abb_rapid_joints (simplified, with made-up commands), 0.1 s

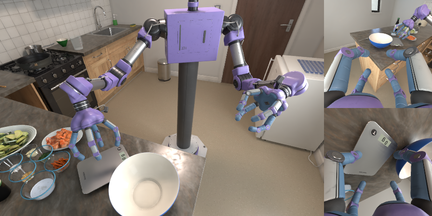R joints 37 40 75 88 -109 12, 720 -523 1016, 45 23 -86, 84 23 49, 127, tips 0 -74 179, 73 0 179, 0 73 179, -74 0 179. L joints 31 8 91 -138 95 -120, 718 82 1129, 40 -87 -28, -50 -47 73, 74, tips 0 47 179, 46 0 179, 0 -46 179, -46 0 179. Camera 1195 -276 1579, -79 4 -61, 8 100 -4
T_ROB_R: MoveAbsJ [36.7,39.9,74.7,87.8,-109.4,11.6], v10, fine, tool0;
T_ROB_R: g_MoveTo 127.5;
T_ROB_R: Set_thumb [0.0,-73.7,178.9];
T_ROB_R: Set_index [72.7,0.0,179.2];
T_ROB_R: Set_middle [0.0,73.3,178.9];
T_ROB_R: Set_ring [-73.6,0.0,178.9];
T_ROB_L: MoveAbsJ [31.1,8.2,91.4,-137.8,94.9,-120.3], v10, fine, tool0;
T_ROB_L: g_MoveTo 73.6;
T_ROB_L: Set_thumb [0.0,46.8,179.0];
T_ROB_L: Set_index [46.3,0.0,179.0];
T_ROB_L: Set_middle [0.0,-46.4,179.0];
T_ROB_L: Set_ring [-46.3,-0.1,179.0];

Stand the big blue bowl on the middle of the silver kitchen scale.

T_ROB_R: MoveAbsJ [38.9,39.8,70.1,86.3,-104.4,2.7], v200, fine, tool0;
T_ROB_R: g_MoveTo 129.8;
T_ROB_R: Set_thumb [0.0,-75.0,178.7];
T_ROB_R: Set_index [74.6,0.0,178.9];
T_ROB_R: Set_middle [0.0,75.2,178.6];
T_ROB_R: Set_ring [-74.5,0.0,179.0];
T_ROB_L: MoveAbsJ [31.1,8.3,91.4,-137.8,94.9,-120.3], v10, fine, tool0;
T_ROB_L: g_MoveTo 74.2;
T_ROB_L: Set_thumb [0.0,47.1,179.2];
T_ROB_L: Set_index [46.7,0.0,179.1];
T_ROB_L: Set_middle [0.0,-46.7,179.1];
T_ROB_L: Set_ring [-46.7,0.0,179.1];
